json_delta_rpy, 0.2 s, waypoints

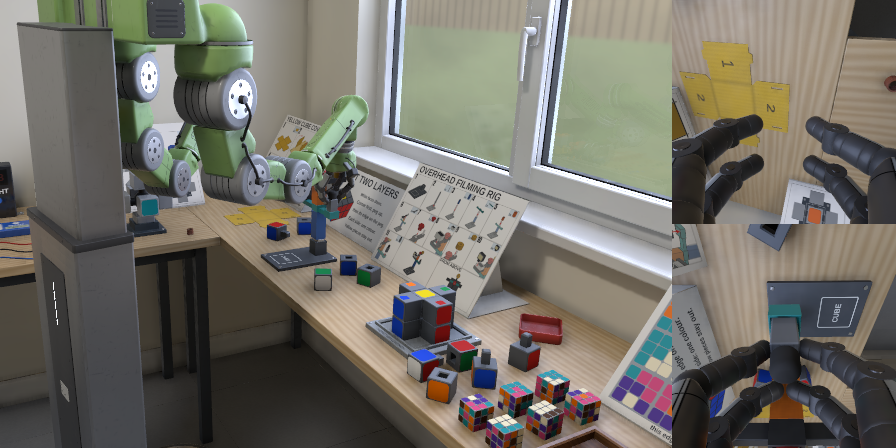R 569 72 193, 5 35 -94, -99 15 0, 18, tips 18 -16 147, 18 18 147, -18 9 144, -18 -8 144. L 494 484 170, 28 19 -94, -95 17 -25, 33, tips 18 24 146, 18 -25 147, -18 -25 147, -18 25 147. Base. Camera -529 -1283 680, 61 73 -31, 78 -63 3

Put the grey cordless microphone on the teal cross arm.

{"right": {"position": {"x": 0.0, "y": 0.2, "z": -7.3}, "grip": 0.02, "thumb": {"thumb_x": 0.0, "thumb_y": 5.2, "thumb_z": -2.0}, "index": {"index_x": 0.0, "index_y": -7.3, "index_z": -2.2}, "middle": {"middle_x": 0.0, "middle_y": -0.4, "middle_z": -0.3}, "ring": {"ring_x": 0.0, "ring_y": 0.4, "ring_z": -0.5}}, "left": {"position": {"x": 0.1, "y": 0.1, "z": -0.1}, "rotation": {"roll": -0.1, "pitch": 0.0, "yaw": 0.0}, "thumb": {"thumb_x": 0.0, "thumb_y": 0.2, "thumb_z": 0.1}, "index": {"index_x": 0.0, "index_y": -0.3, "index_z": -0.4}, "middle": {"middle_x": 0.0, "middle_y": 0.1, "middle_z": 0.1}, "ring": {"ring_x": 0.0, "ring_y": -0.1, "ring_z": 0.0}}, "base": {"forward": 0.0, "left": 0.1, "turn_left": 0.0}}
